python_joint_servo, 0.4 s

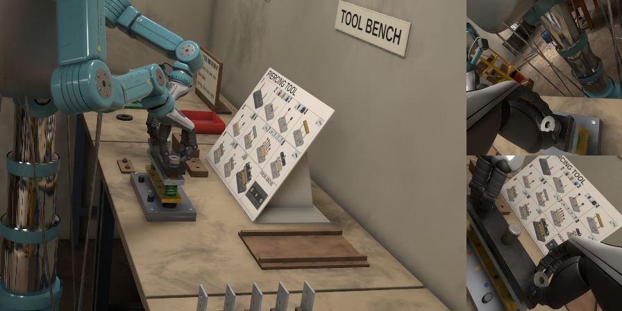R joints -11 37 -37 122 -5 -60 45, 294 -178 970, 0 1 -100, 99 15 0, 22, tips 16 27 125, 24 64 126, 6 65 125. L joints 50 12 -81 67 91 -74 -94, 327 9 972, 0 0 -100, 77 64 0, 22, tips 15 -28 124, 24 -65 125, 5 -65 125. Torso joints 549. Base. Camera -370 -1679 1520, 46 83 -31, 89 -44 12
right.servo_j([-0.192, 0.638, -0.649, 2.126, -0.079, -1.050, 0.784])
right.gripper.move(0.022)
right.move_thumb(0.016, 0.027, 0.125)
right.move_index(0.024, 0.064, 0.126)
right.move_middle(0.006, 0.065, 0.125)
left.servo_j([0.868, 0.205, -1.412, 1.170, 1.591, -1.288, -1.639])
left.gripper.move(0.022)
left.move_thumb(0.015, -0.028, 0.124)
left.move_index(0.024, -0.065, 0.125)
left.move_middle(0.005, -0.065, 0.125)
torso.move(0.549)
base.move(0.000, 0.000, 0.000)

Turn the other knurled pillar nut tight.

right.servo_j([-0.271, 0.252, -0.562, 2.064, -0.532, -1.413, 1.146])
right.gripper.move(0.008)
right.move_thumb(0.017, 0.033, 0.124)
right.move_index(0.024, 0.061, 0.125)
right.move_middle(0.006, 0.062, 0.124)
left.servo_j([0.958, -0.054, -1.538, 0.849, 1.567, -1.603, -2.234])
left.gripper.move(0.008)
left.move_thumb(0.015, -0.033, 0.123)
left.move_index(0.023, -0.063, 0.124)
left.move_middle(0.005, -0.062, 0.125)
